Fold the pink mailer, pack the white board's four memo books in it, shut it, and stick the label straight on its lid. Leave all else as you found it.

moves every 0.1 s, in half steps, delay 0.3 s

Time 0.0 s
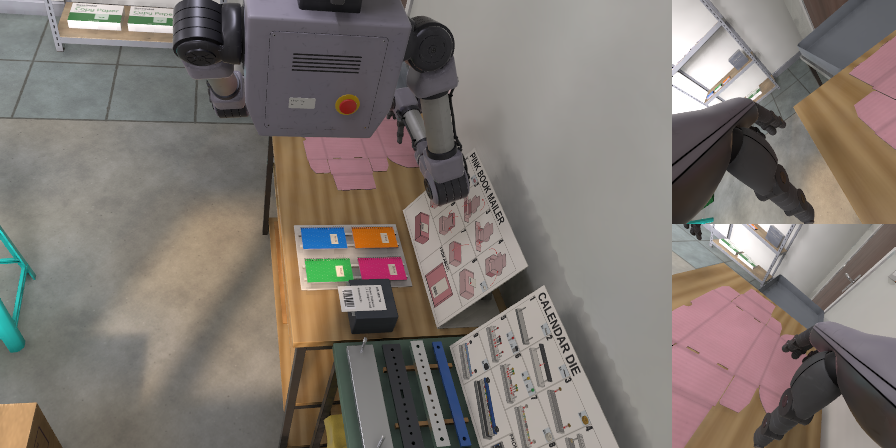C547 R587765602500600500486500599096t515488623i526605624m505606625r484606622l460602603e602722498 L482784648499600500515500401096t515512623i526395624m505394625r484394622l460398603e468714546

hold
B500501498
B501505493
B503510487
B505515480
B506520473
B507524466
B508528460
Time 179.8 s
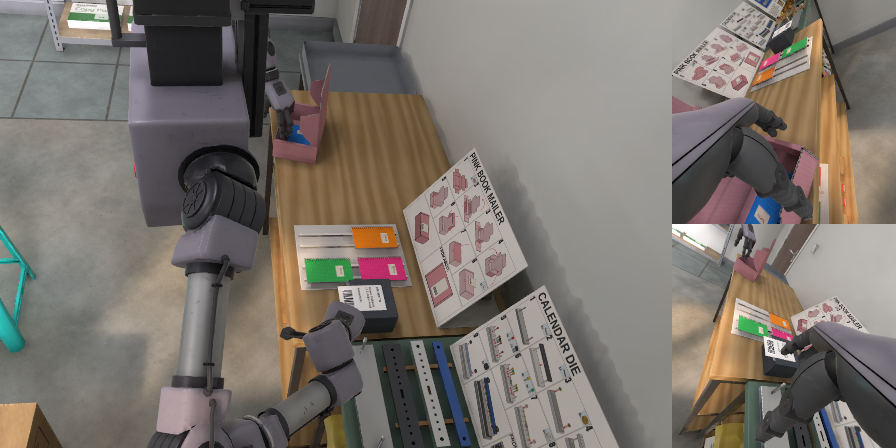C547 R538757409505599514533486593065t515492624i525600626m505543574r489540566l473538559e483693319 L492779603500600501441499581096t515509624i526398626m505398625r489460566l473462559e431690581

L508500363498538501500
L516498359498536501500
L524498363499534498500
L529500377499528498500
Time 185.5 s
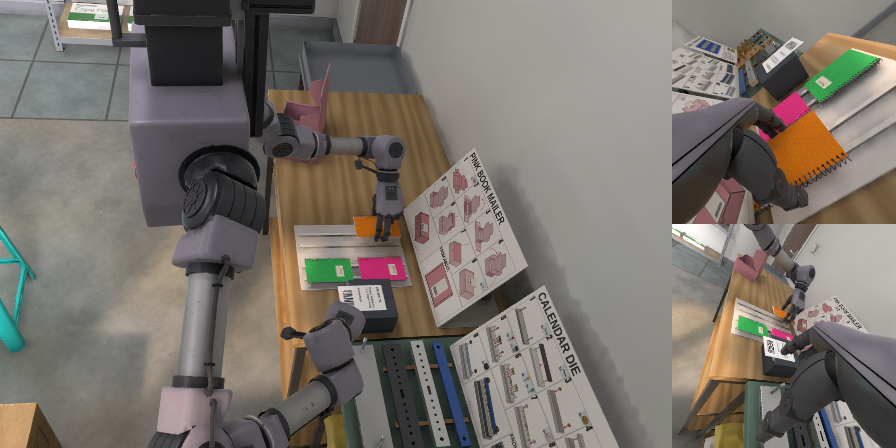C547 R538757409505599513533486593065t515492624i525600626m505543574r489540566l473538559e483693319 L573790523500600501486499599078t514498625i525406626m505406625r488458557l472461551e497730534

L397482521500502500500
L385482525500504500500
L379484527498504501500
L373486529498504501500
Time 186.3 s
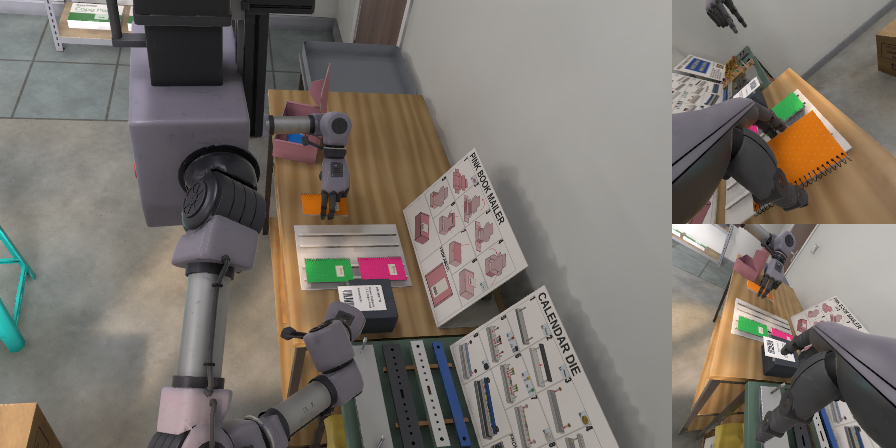C547 R538757409505599514533486593065t515492624i525600626m505543574r489540566l473538559e483693319 L528782532501600500491500600078t514498625i525406626m505406625r488457556l472460551e452731550

L416496529498502501500
L436498531
L454500538500498500500
L461500555501492502500t502482500
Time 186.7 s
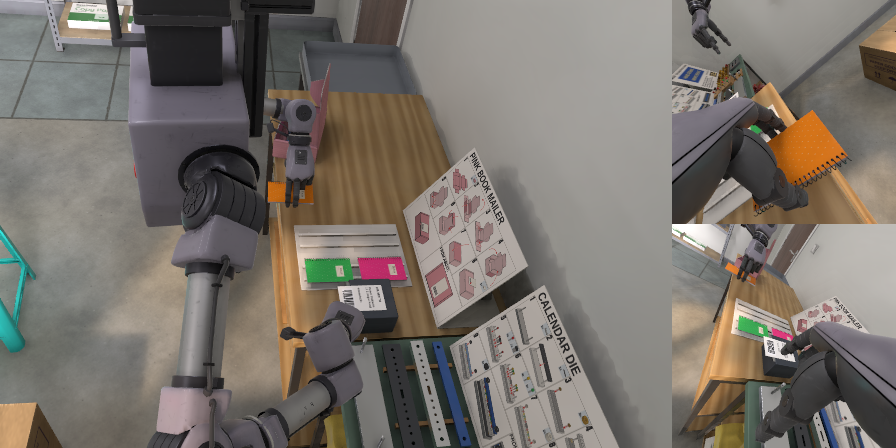C547 R538757409505599514533486593065t515492624i525600626m505543574r489540566l473538559e483693319 L506781539500600500492500600078t514498625i525406626m505406625r488457556l472460551e432716564

L467500573501486502500
L471500587500482500500
L475502602500478500500
L480502609500474500500
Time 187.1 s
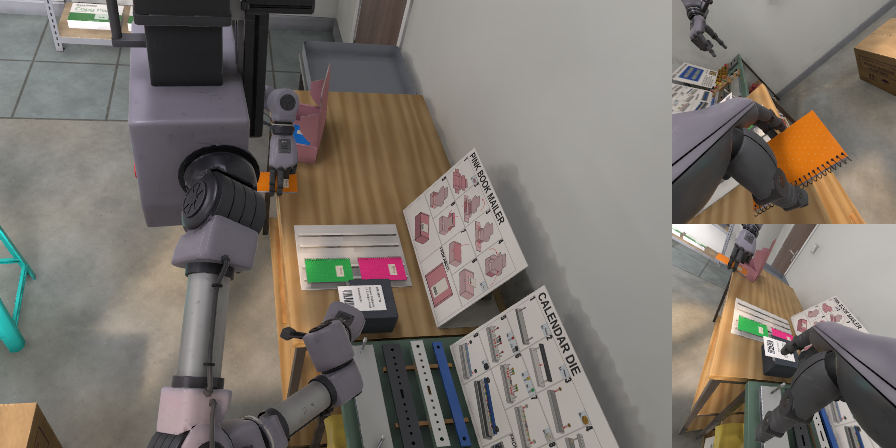C547 R538757409505599514533486593065t515492624i525600626m505543574r489540566l473538559e483693319 L497780550500600500486500599078t515499625i525406626m505406625r488457556l472460551e426701573

L485500615500472500500
L487500621502470499500
L493500619502468499500
L498502612501466502500
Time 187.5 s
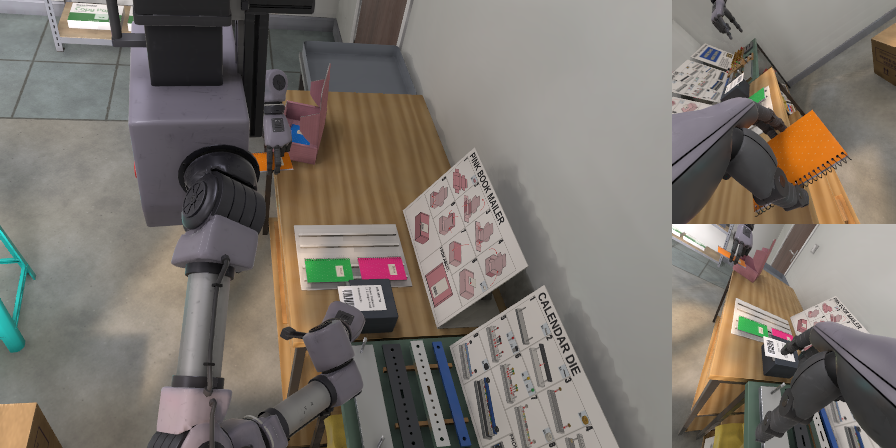C547 R538757409505599514533486593065t515492624i525600626m505543574r489540566l473538559e483693319 L492780574500600499468501595078t515499625i525406626m505406625r488457556l472460551e427687581

L503502603501466502500
L511502597502466499500
L524502595502462499500
L537504588501458502500
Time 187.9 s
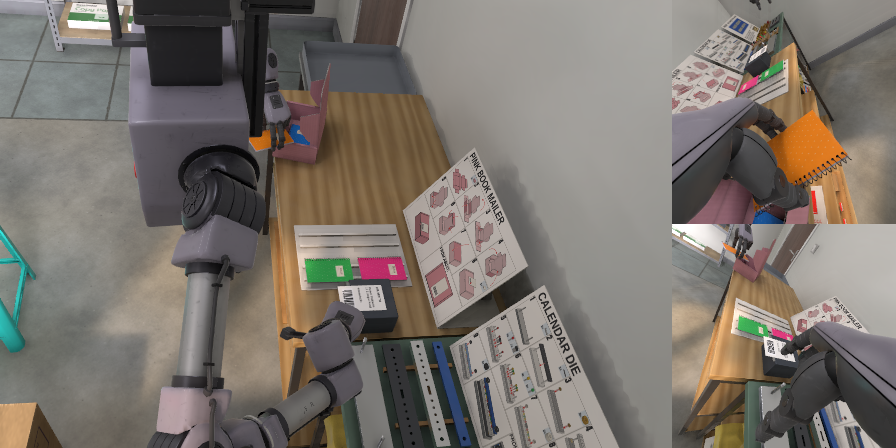C547 R538757409505599514533486593065t515492624i525600626m505543574r489540566l473538559e483693319 L491780599500600499446500584078t515499625i525406626m505406625r488457556l472460551e430690581

L545504576501454502500
L550504562500450500500
L554508547500446500500
L557512532500444500500
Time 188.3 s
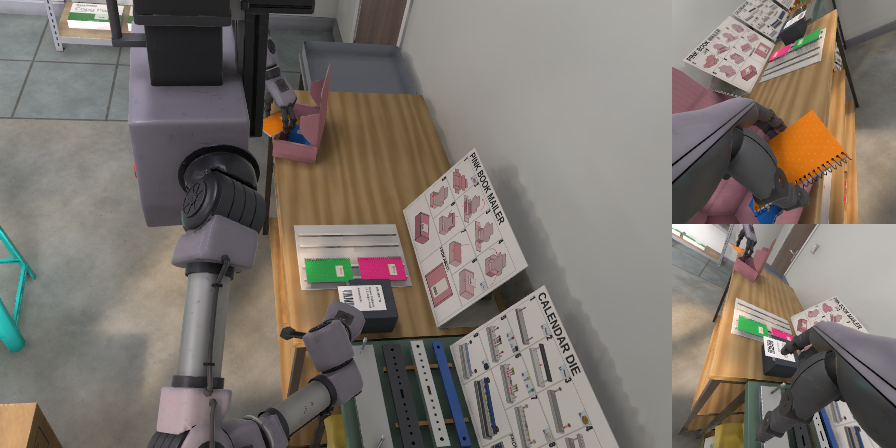C547 R538757409505599513533486593065t515492624i525600626m505543574r489540566l473538559e483693319 L497780616500600500425500567078t515499625i525406626m505406625r488457556l472460551e437698579

L562516518500440497500
L554514509500448497500
L530508500500472497500
hold
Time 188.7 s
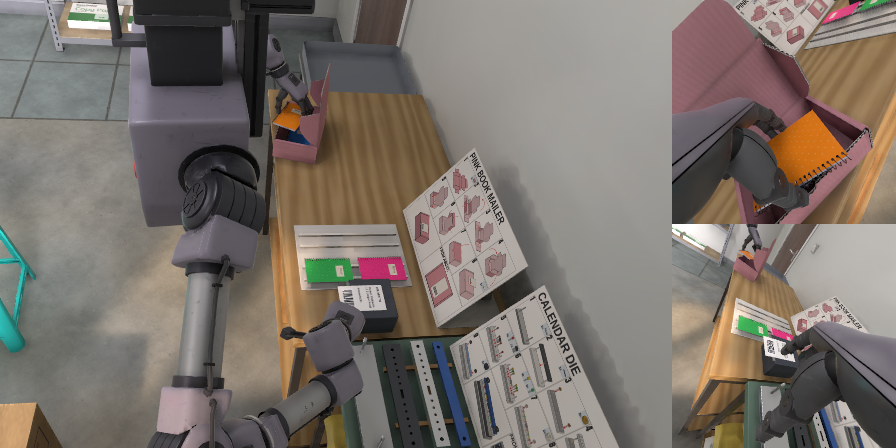C547 R538757409505599513533486593065t515492624i525600626m505543574r489540566l473538559e483693319 L510782627501600500403501525078t515499625i525406626m505406625r488457556l472460551e445704578

hold
hold
hold
hold
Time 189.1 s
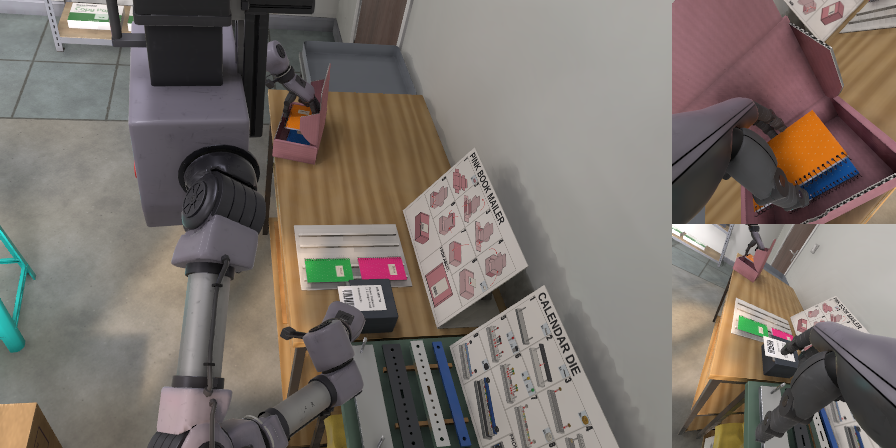C547 R538757409505599513533486593065t515492624i525600626m505543574r489540566l473538559e483693319 L513783627502600500401502513078t515499625i525406626m505406625r488457556l472460551e444705577

hold
L502502499
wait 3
L501530502500500503500
L503560500
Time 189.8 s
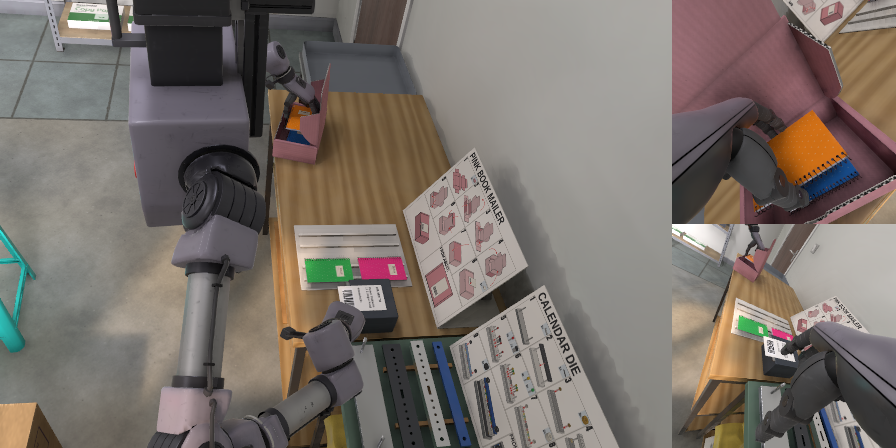C547 R538757409505599513533486593065t515492624i525600626m505543574r489540566l473538559e483693319 L514784627502600500401502513078t515499625i525406626m505406625r488457556l472460551e444705577

L505564496500502503500
L502554499
L501540502
L502530499
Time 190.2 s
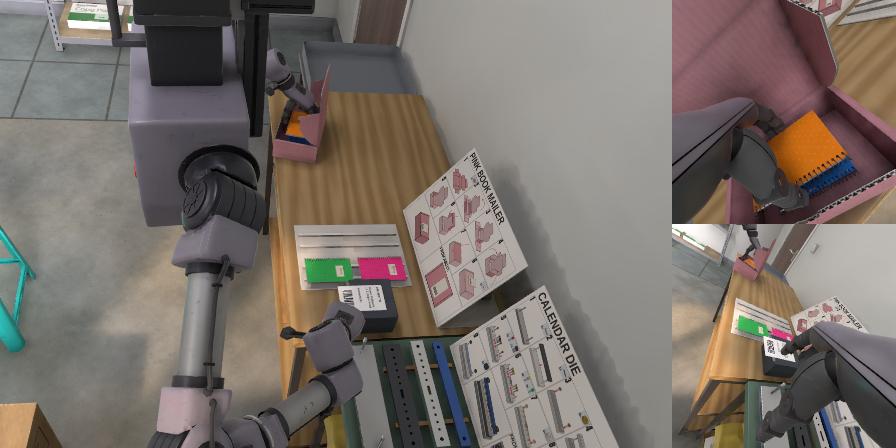C547 R538757409505599513533486593065t515492624i525600626m505543574r489540566l473538559e483693319 L514792627501600499401501513078t515499625i525406626m505406625r488457556l472460551e450710574

L502522499
L501514502t500486501i500507501m500507500
L500508503t500495500i500502500m500502500
Lt500501500i500499500m500499500
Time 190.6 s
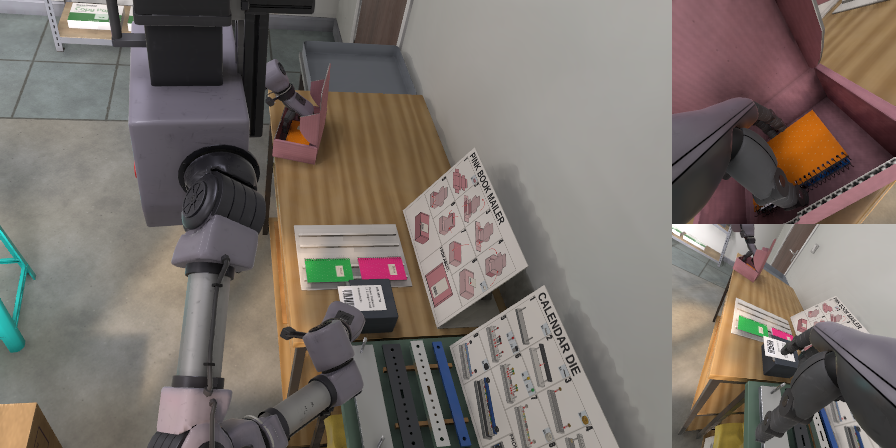C547 R538757409505599513533486593065t515492624i525600626m505543574r489540566l473538559e483693319 L514801626500600499401500514078t515499625i525406626m505406625r488457556l472460551e463714572

L500500500
Li500499500m500499500
Lt500501500i500499500m500499500
Lt500503500i500497500m500497500
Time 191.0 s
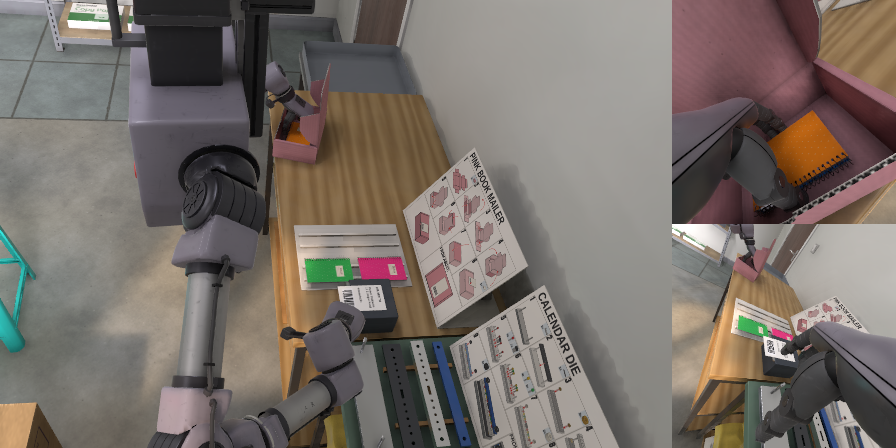C547 R538757409505599513533486593065t515492624i525600626m505543574r489540566l473538559e483693319 L514802627500600500401500514081t515500624i525404626m505404625r488457556l472460551e465714572

hold
Lt500503500m500499500r500501504l500501503
Li500501500r500502506l500501504
Li500501500r500503507l500501504
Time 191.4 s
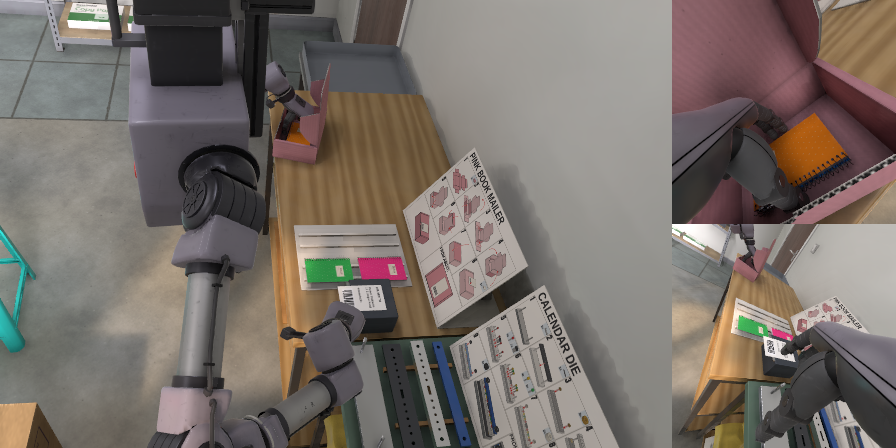C547 R538757409505599513533486593065t515492624i525600626m505543574r489540566l473538559e483693319 L514802627500600500401500514087t515503624i525401626m505402626r488457556l472460551e465714572

Lr500501505l500501505
Lr500500504
Ll500501503
Ll500501502
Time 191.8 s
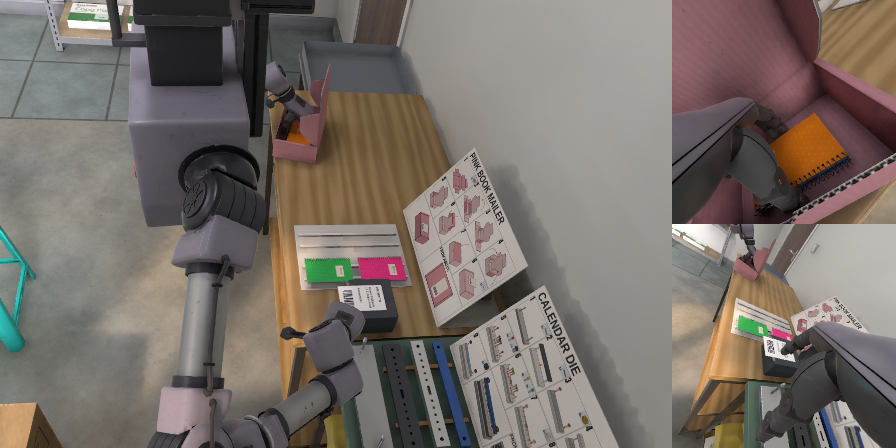C547 R538757409505599513533486593065t515492624i525600626m505543574r489540566l473538559e483693319 L514802627500600500401500514088t514505624i525402626m505402626r489460563l473461556e465714572

hold
hold
hold
L498500501
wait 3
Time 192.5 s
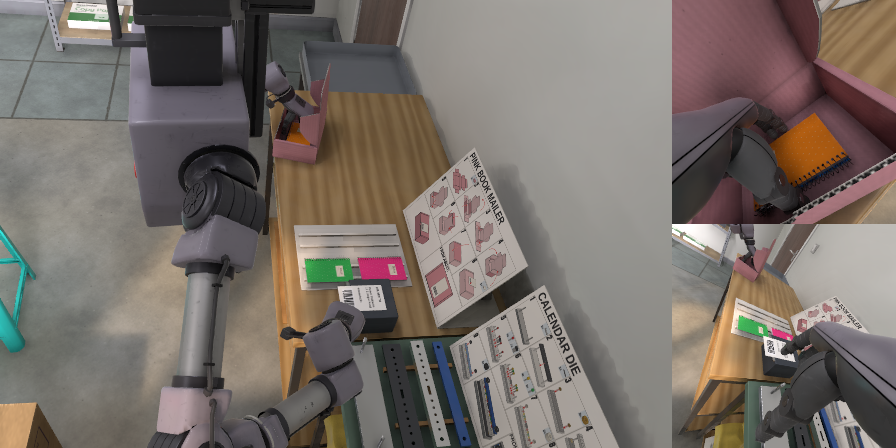C547 R538757409505599513533486593065t515492624i525600626m505543574r489540566l473538559e483693319 L514802627500600500401500514088t514505624i525402626m505402626r489460566l473463559e465714572

L500466503
L500434503
L497430500
L499440496500502500500
L492454493499510498500
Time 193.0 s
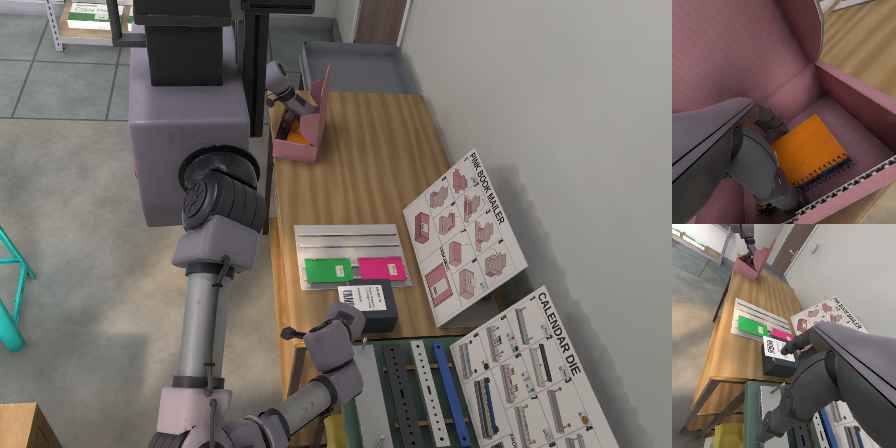C547 R538757409505599513533486593065t515492624i525600626m505543574r489540566l473538559e483693319 L514797627500600500401500514088t514505624i525402626m505402626r489460566l473463559e455712573

L478466494499520498500i500499500m500499500
L464474490499534498500
L456478486500544500500
L453482481500548500500
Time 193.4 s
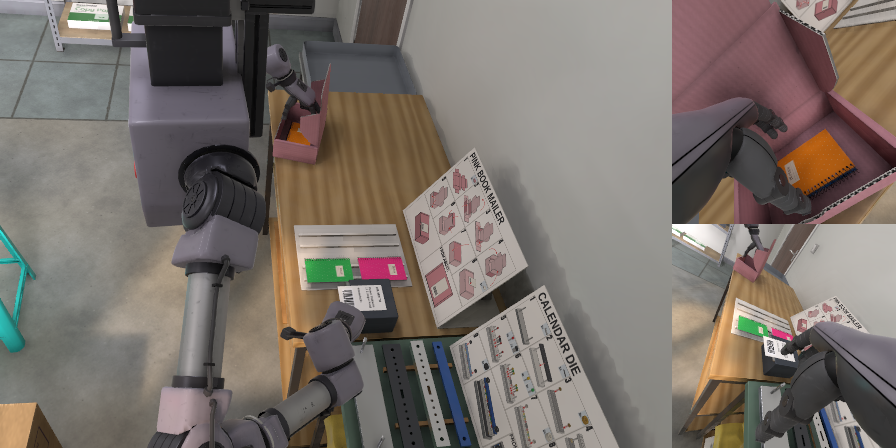C547 R538757409505599514533486593065t515492624i525600626m505543574r489540566l473538559e483693319 L513786627500600500401500517088t514505624i525402626m505402626r489460566l473463559e447707576

L452486474498548501500t501502500i500498500m500498500
L454492457498548501500
L453496438498550501500
L458498422498546501500t500502500i500499500m500498500
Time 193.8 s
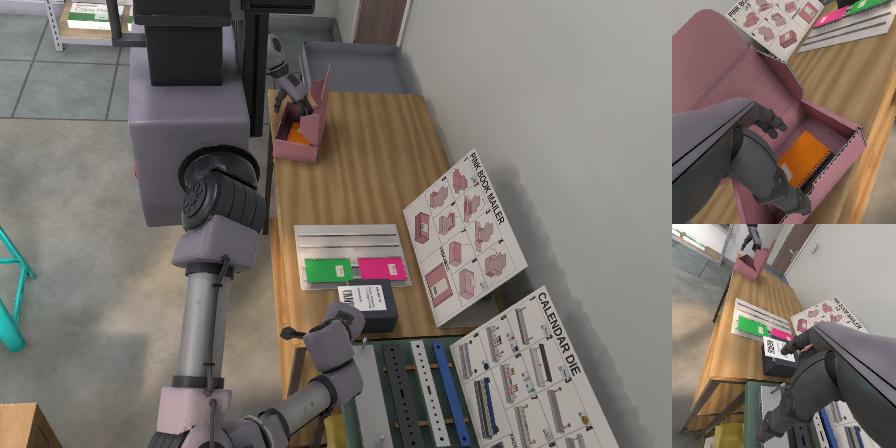C547 R538757409505599514533486593065t515492624i525600626m505543574r489540566l473538559e483693319 L503780623500600501413500549089t514505624i525401626m505401626r489460566l473463559e442701579

L464500407500542500500
L474500404500534500500
L483500399497528500500
L490500394497524500500
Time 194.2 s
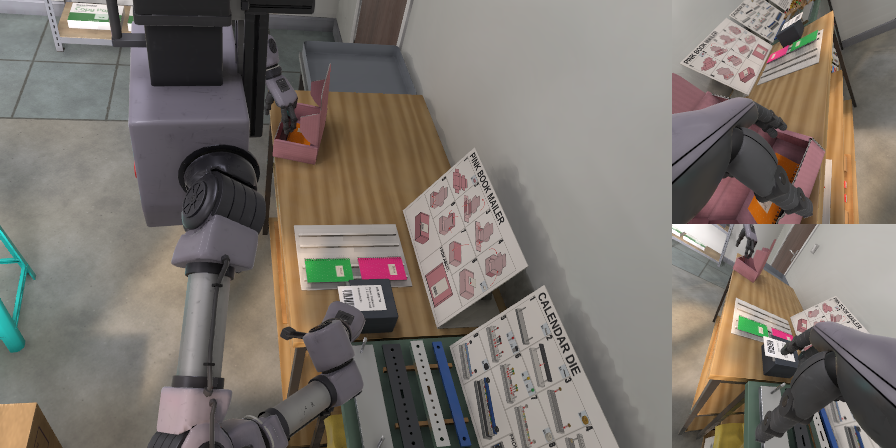C547 R538757409505599514533486593065t515492624i525600626m505543574r489540566l473538559e483693319 L494779608500600501436499577095t515508624i526398626m505399626r489460566l473463559e432692581

L492500388497524500500
L492498380498522501500
L494498376500520500500
L496500372499522498500
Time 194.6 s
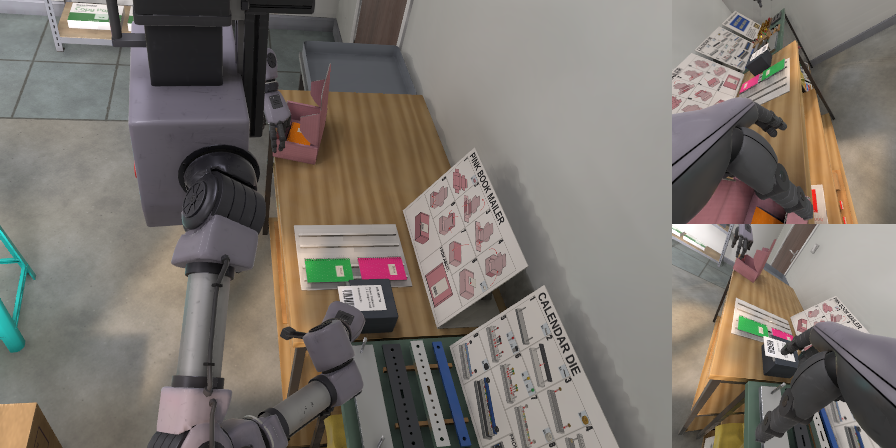C547 R538757409505599513533486593065t515492624i525600626m505543574r489540566l473538559e483693319 L491779586500600501454499589096t515509624i526398626m505398626r489460566l473463559e429679584

L497500371497520500500
L500500372497518500500
L505498375499518498500
L508500378500516500500
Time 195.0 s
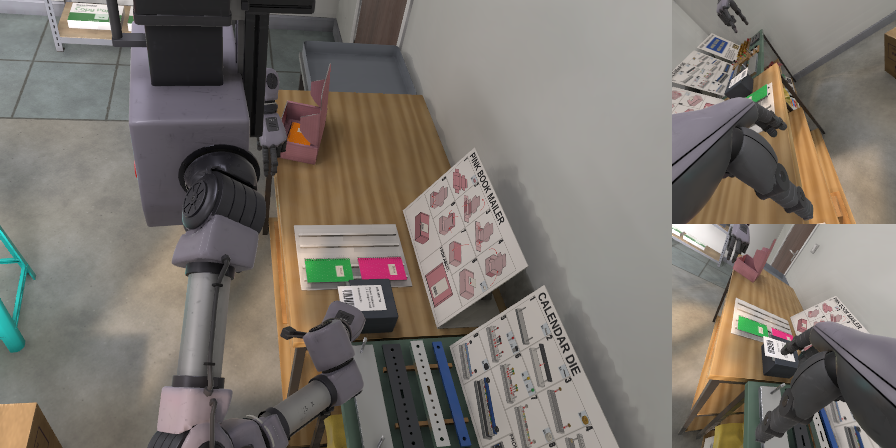C547 R538757409505599513533486593065t515492624i525600626m505543574r489540566l473538559e483693319 L489779559500600501469500595096t515509624i526398626m505398626r489460566l473463559e426680583

L510500384498514501500
L513500392498512501500
L516500399500510500500
L520500411500510500500
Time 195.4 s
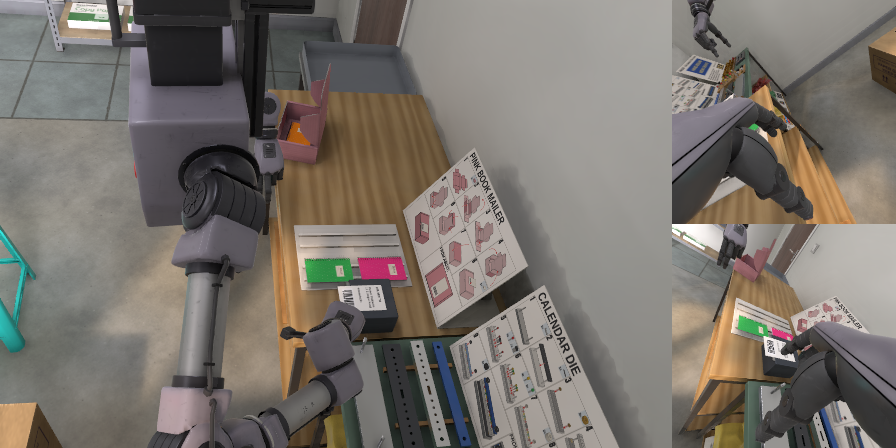C547 R538757409505599513533486593065t515492624i525600626m505543574r489540566l473538559e483693319 L490779532500600500481500598096t515509624i526398626m505398626r489460566l473463559e418702568

L524500419498510501500
L526500435498506501500
L531500449498506501500
L541502458
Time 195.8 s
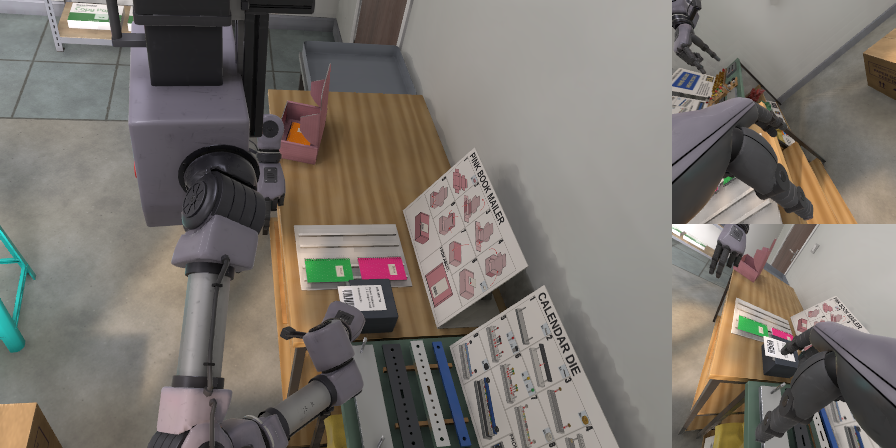C547 R538757409505599513533486593065t515492624i525600626m505543574r489540566l473538559e483693319 L493779511501600501490500599096t515509624i526398626m505398626r489460566l473463559e419722547

L556506462500504500500i500499500m500499500
L574512466500504500500
L592516465500504500500t500501500i500499500
L607520466
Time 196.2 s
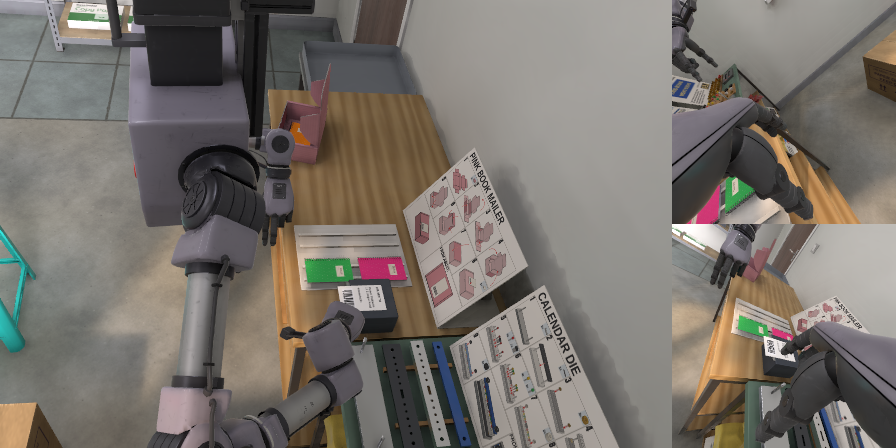C547 R538757409505599513533486593065t515492624i525600626m505543574r489540566l473538559e483693319 L501780500500600500494500600096t515509624i526398626m505398626r489460566l473463559e427734529

L614524468500502500500t500501500i500499500m500499500
L624526471t500501500
L622524475
L573512487
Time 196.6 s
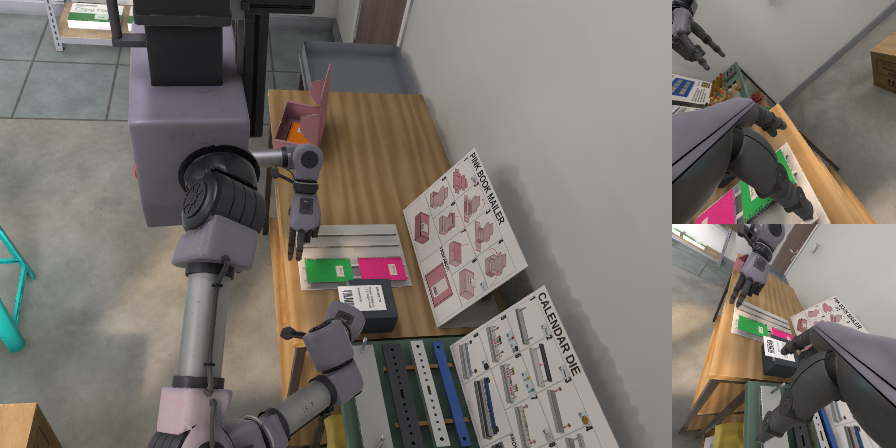C547 R538757409505599513533486593065t515492624i525600626m505543574r489540566l473538559e483693319 L519783493500600500496500600096t515510624i526397625m505397626r489460566l473463559e444742517

L525504496
hold
hold
L498524504500492500500
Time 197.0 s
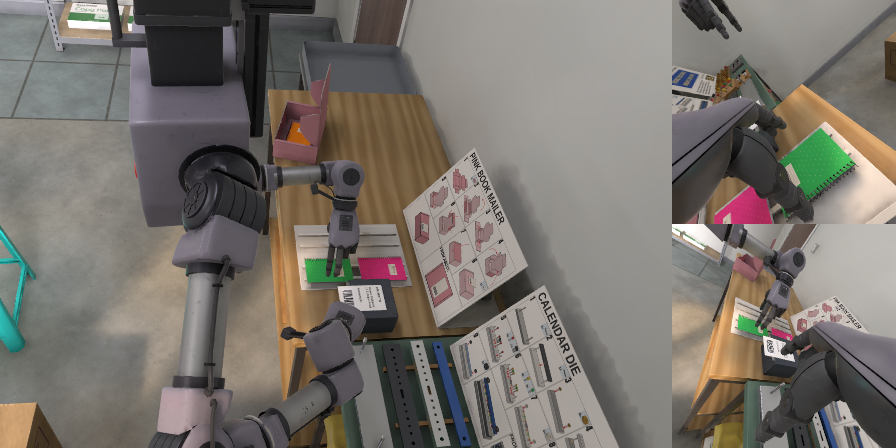C547 R538757409505599513533486593065t515492624i525600626m505543574r489540566l473538559e483693319 L543788488500600500497500600096t515511624i526396625m505396626r489460566l473463559e467743509

L498550507500484500500t500499500i500501500
L495556506500484500500
L497546502500490500500t500498501i500502501m500501500
L498536501t500496502i500502501
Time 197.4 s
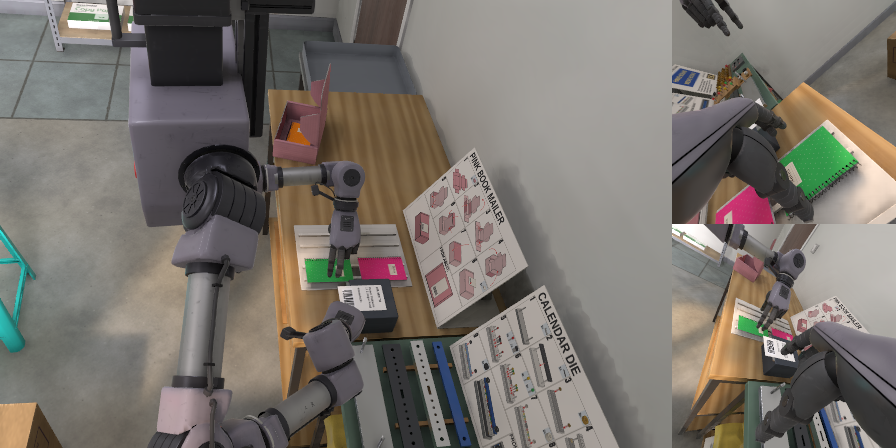C547 R538757409505599513533486593065t515492624i525600626m505543574r489540566l473538559e483693319 L542792488500600500493500600096t515510624i526396625m505396626r489460566l473463559e465743510

L500530500500498497500t500492502i500504501m500503500r500500499l500500499
L500516500t500501500i500501500m500501500r500500501l500499500
Lt500498500m500501500r500501500l500500499
L500500500500500500500t500504499i500498499r500500501l500500501
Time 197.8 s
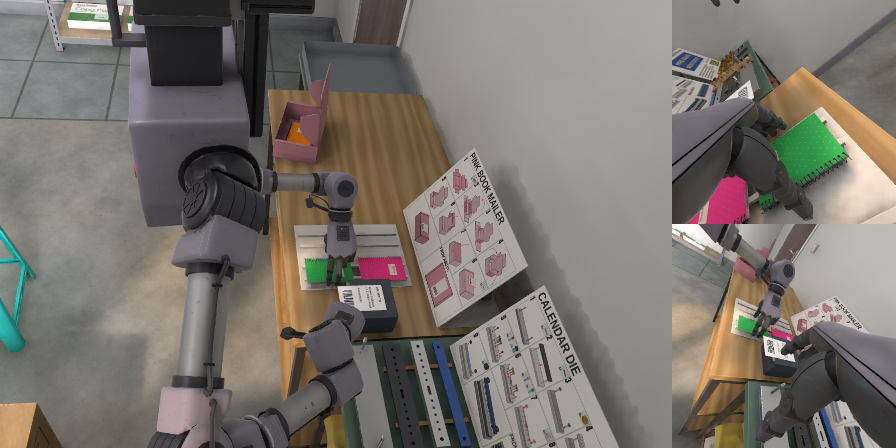C547 R538757409505599513533486593065t515492624i525600626m505543574r489540566l473538559e483693319 L541801489499600500487500599094t515507625i525399626m505397626r489460566l473463559e464744510

Lt500501500i500501500
Lt500497500i500504500m500504500
Lt500492500i499508500m500508500
Lt500490500i499509500m500510500
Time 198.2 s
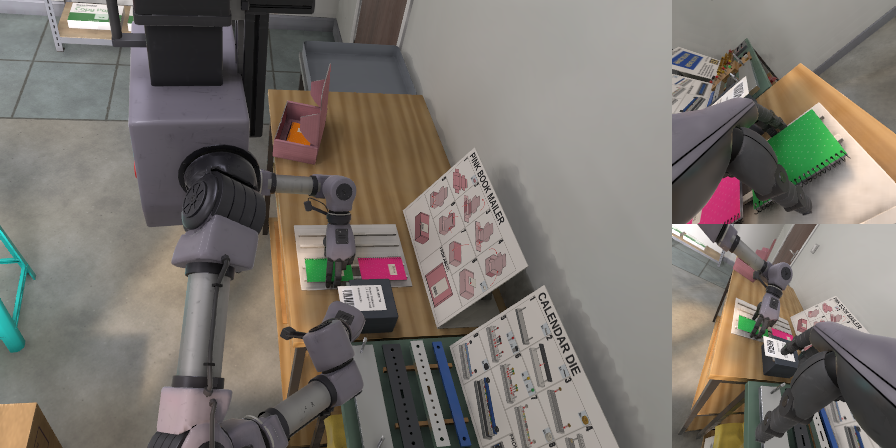C547 R538757409505599513533486593065t515492624i525600626m505543574r489540566l473538559e483693319 L541803489500600500486500599093t515507625i525400625m505399626r489460566l473462560e464744510

Lt500501500i500501500m500501500
Lt500494501i500501501m500501500r500500498l500500498
Lt501486502i500505501m500503500r500500497
Lt501483501i500507501m500506500r500500497l500500497
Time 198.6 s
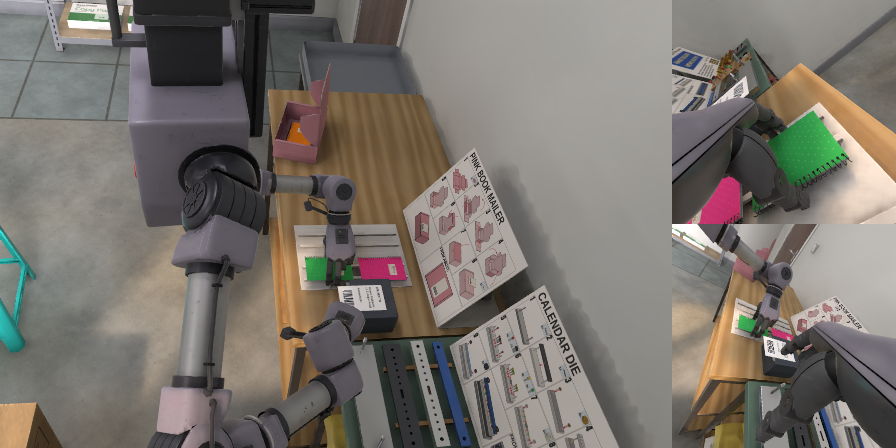C547 R538757409505599513533486593065t515492624i525600626m505543574r489540566l473538559e483693319 L541803489500600500486500599081t515502625i525406626m505406626r489460566l473462560e464744510

Li499509501m500508500r500500497
Lr500500497l500500498
Lr500500497l500500498
Lr500500497l500500498
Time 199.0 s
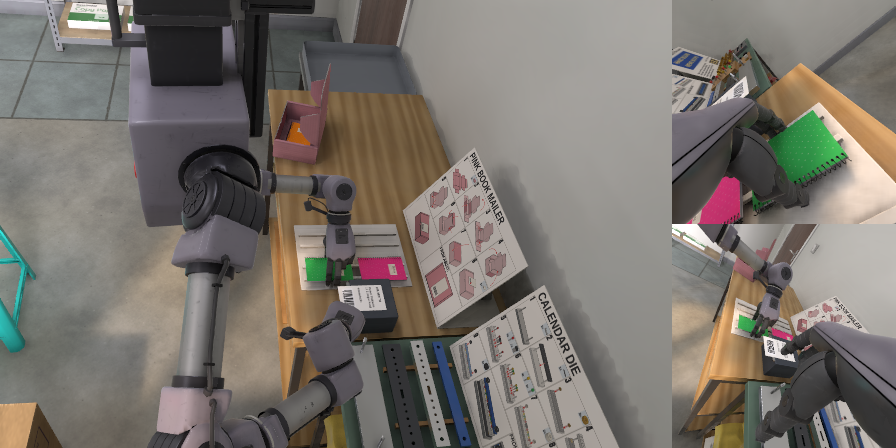C547 R538757409505599513533486593065t515492624i525600626m505543574r489540566l473538559e483693319 L541803489500600500486500599078t515498625i525406626m505405626r489460563l473462557e464744510

hold
L500496500r500499497l500499498
L500476500
L500458500
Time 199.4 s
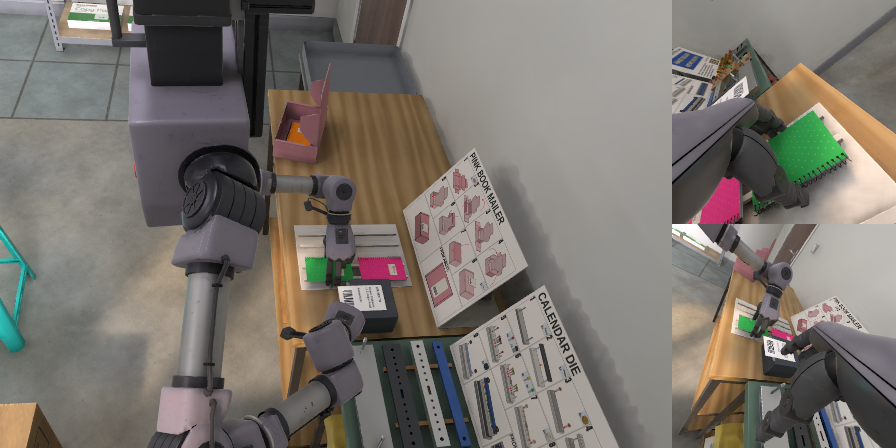C547 R538757409505599513533486593065t515492624i525600626m505543574r489540566l473538559e483693319 L541803489500600500486500599078t515499625i525406626m505406626r489460559l473462555e464744510

L500452500r500499499l500499498
L497454502
L484462505
L466470508500502500500
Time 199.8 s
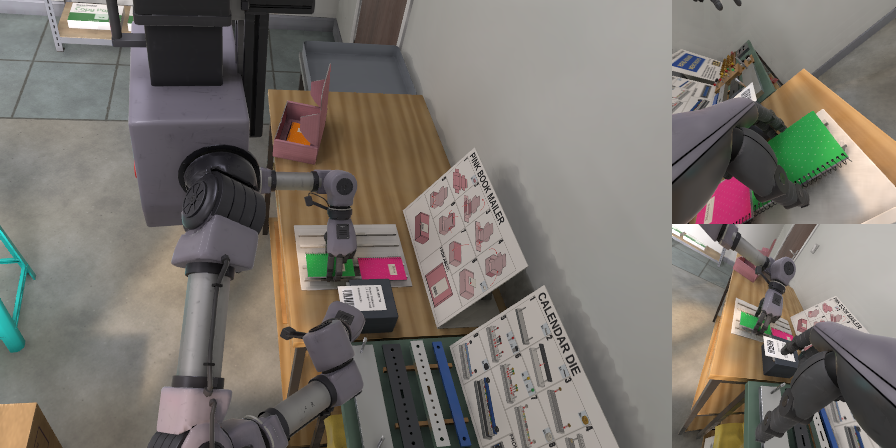C547 R538757409505599513533486593065t515492624i525600626m505543574r489540566l473538559e483693319 L541795489500600500486500599078t515499625i525406626m505406626r488458557l473461553e463744510

L441472515500504500500
L419474522500504503500
L402476527500504503500
L392476530500506500500
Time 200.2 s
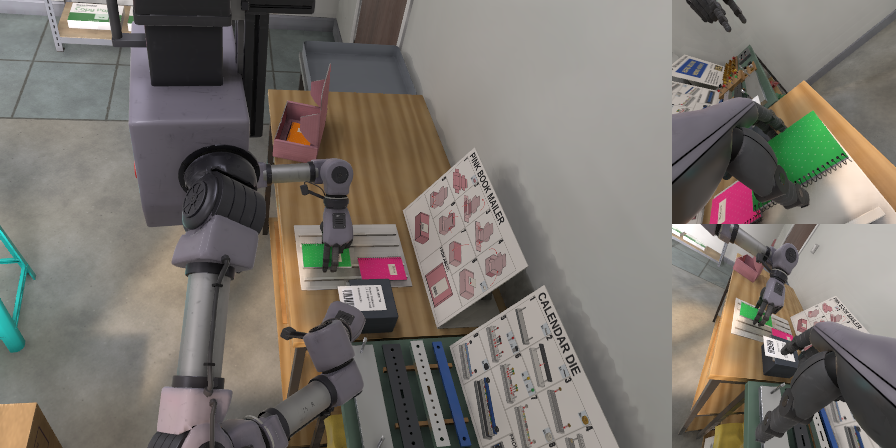C547 R538757409505599514533486593065t515492624i525600626m505543574r489540566l473538559e483693319 L534788491501600500488500599078t515499625i525406626m505406626r488458556l472461551e456743513

L393480531500506500500
L400484534498504501500
L420490534498504501500
L434494533
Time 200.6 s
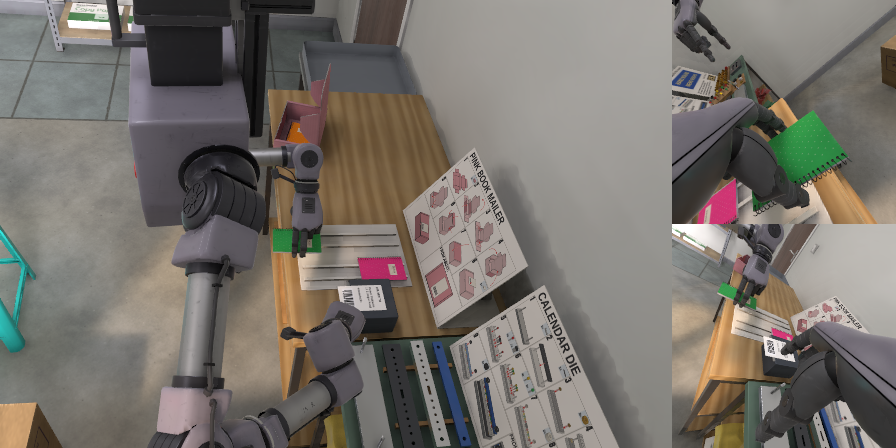C547 R538757409505599514533486593065t515492624i525600626m505543574r489540566l473538559e483693319 L514783496501600500491500600078t515499625i525406626m505406626r488458556l472461551e441741521

L455496537
L468498544500498500500
L477500558500494500500
L479502574501492502500
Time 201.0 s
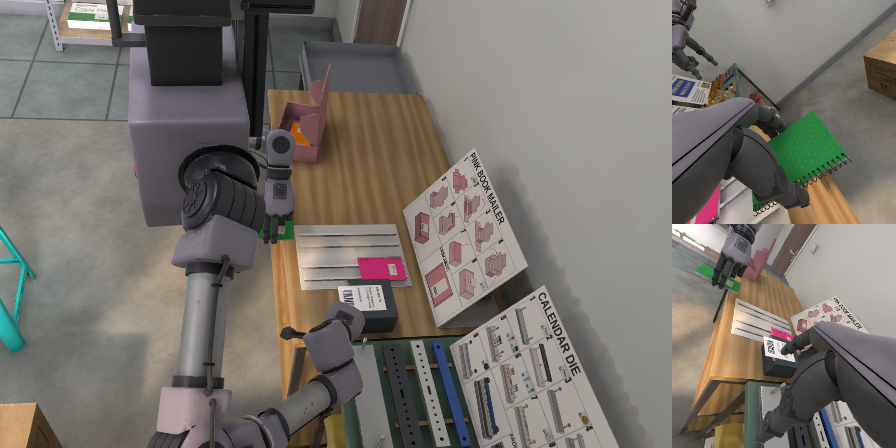C547 R538757409505599514533486593065t515492624i525600626m505543574r489540566l473538559e483693319 L497781503500600500493500600078t515499625i525406626m505406626r488458556l472461551e423730536

L481502587501492502500
L484502595500490500500
L489500604500488500500
L491500610502486499500
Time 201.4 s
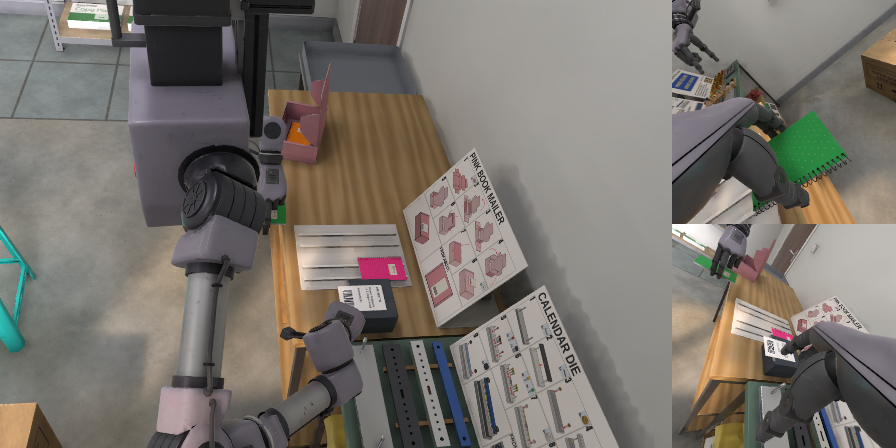C547 R538757409505599514533486593065t515492624i525600626m505543574r489540566l473538559e483693319 L492780520499600500488500599078t515499625i525406626m505406626r488458556l472461551e418713558

L494502618502484499500
L495502622502482499500
L499502624502482499500
L502502624502480499500
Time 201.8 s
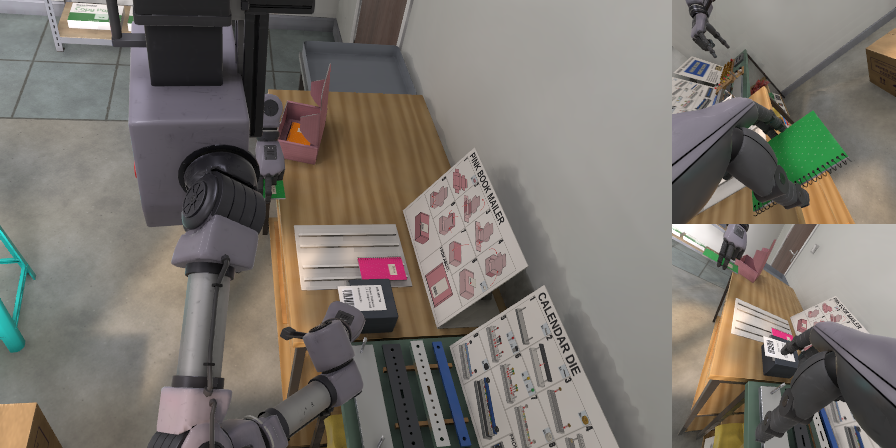C547 R538757409505599514533485593065t515492624i525600626m505543574r489540566l473538559e483693319 L490780541500600500479500598078t515499625i525406626m505406626r488458556l472461551e420697573

L502502624500478500500
L504502623500478500500
L507502618502478499500
L508502610503476500500
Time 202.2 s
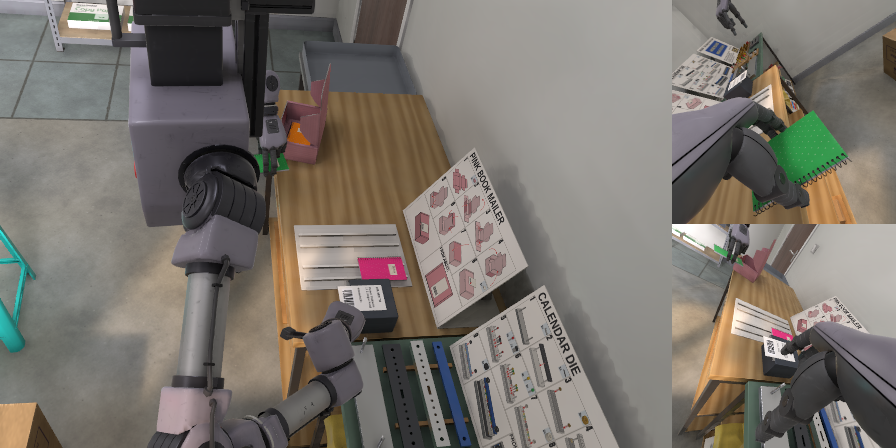C547 R538757409505599514533485593065t515492624i525600626m505543574r489540566l473538559e483693319 L490780572500600499463500593078t515499625i525406626m505406626r488458556l472461551e427680583

L509502601501476502500
L513502599500474500500
L520504593500468500500
L530504588501462502500
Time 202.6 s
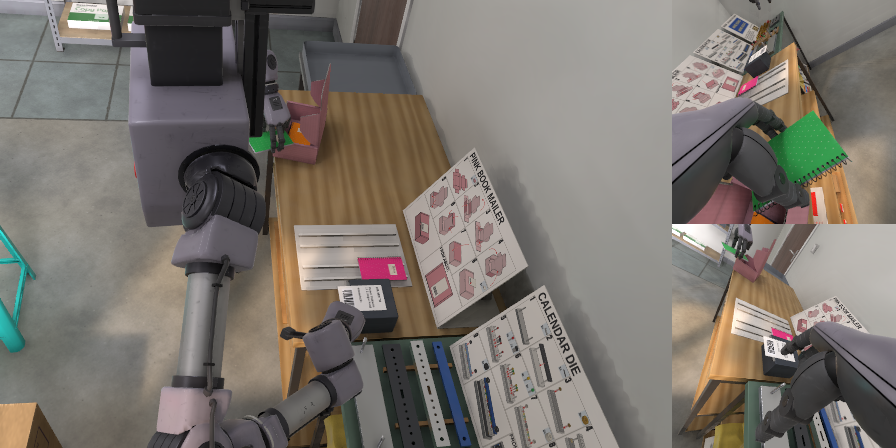C547 R538757409505599514533486593065t515492624i525600626m505543574r489540566l473538559e483693319 L491780594500600500449500586078t515499625i525406626m505406626r488458556l472461551e428686582

L541504580501456502500
L549506568500450500500
L554508552500446500500
L554512534500446500500
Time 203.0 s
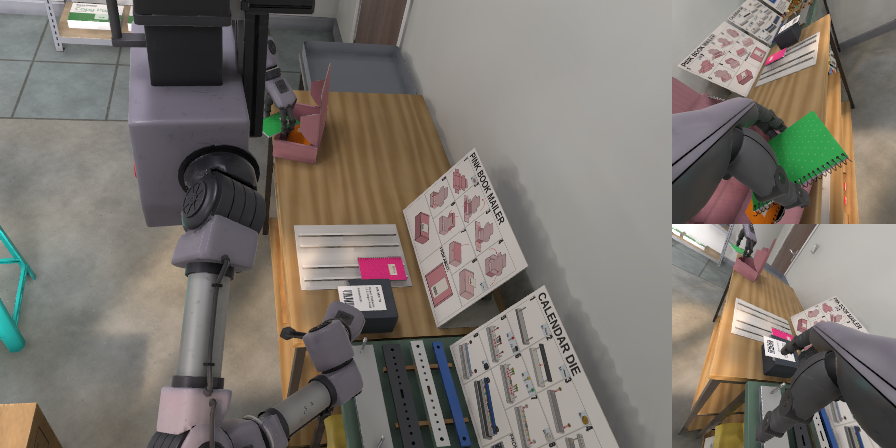C547 R538757409505599513533486593065t515492624i525600626m505543574r489540566l473538559e483693319 L497780617500600500425500567078t515499625i525406626m505406626r488458556l472461551e439699579

L557516522499442498500
L558518511500442497500
L540512502500462497500
hold
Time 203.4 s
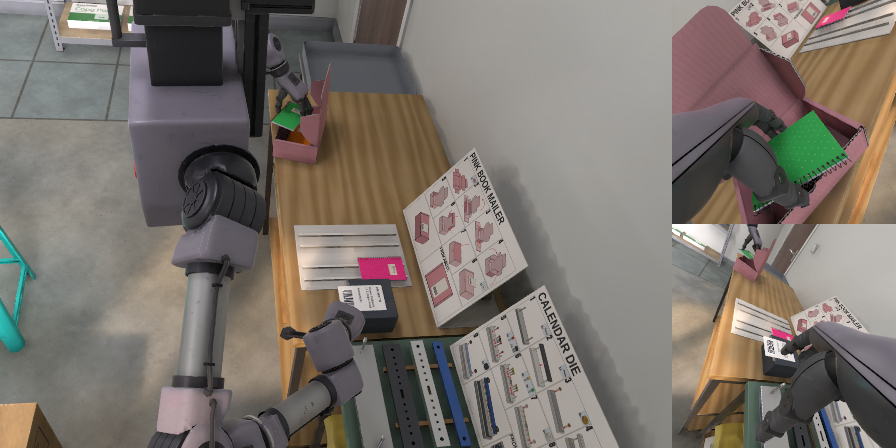C547 R538757409505599513533486593065t515492624i525600626m505543574r489540566l473538559e483693319 L509782627501600499405501530078t515499625i525406626m505406626r488458556l472461551e446704578

L505504496
hold
L502502496
hold
